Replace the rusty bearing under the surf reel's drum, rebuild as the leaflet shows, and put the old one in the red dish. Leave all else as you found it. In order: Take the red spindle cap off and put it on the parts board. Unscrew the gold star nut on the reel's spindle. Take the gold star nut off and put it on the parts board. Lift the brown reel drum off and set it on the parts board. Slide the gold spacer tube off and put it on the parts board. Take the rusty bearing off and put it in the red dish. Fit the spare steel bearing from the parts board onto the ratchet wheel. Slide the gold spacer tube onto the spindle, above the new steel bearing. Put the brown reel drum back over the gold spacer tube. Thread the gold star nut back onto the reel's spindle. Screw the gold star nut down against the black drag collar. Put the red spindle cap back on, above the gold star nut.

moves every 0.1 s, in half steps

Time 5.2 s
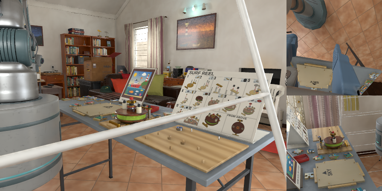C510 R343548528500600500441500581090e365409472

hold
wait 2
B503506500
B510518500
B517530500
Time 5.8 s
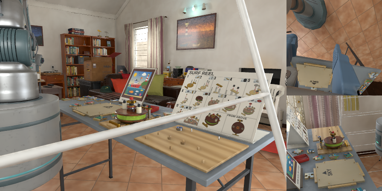C510 R343548530500600501441499581090e365409475

B519535500
B517530500
B510518500
hold
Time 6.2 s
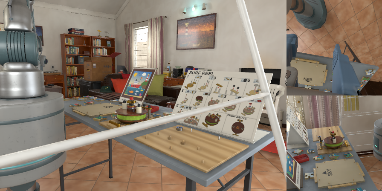C510 R341549545500600500441500581090e363409488

hold
hold
hold
hold
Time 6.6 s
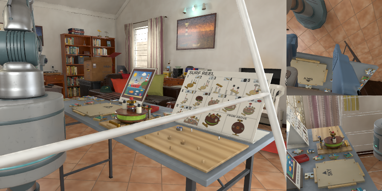C510 R341548544500600500441500581090e363409488

hold
hold
R513496492500504500480
R531496489500510500500
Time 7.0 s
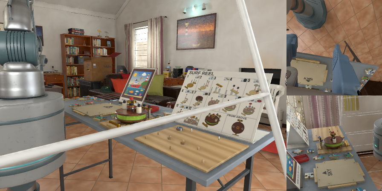C510 R342548544500600500442500581089e364409488

R558494479502518501500
R580492474503524500500
R597490469503528499500
R603488466501530498500
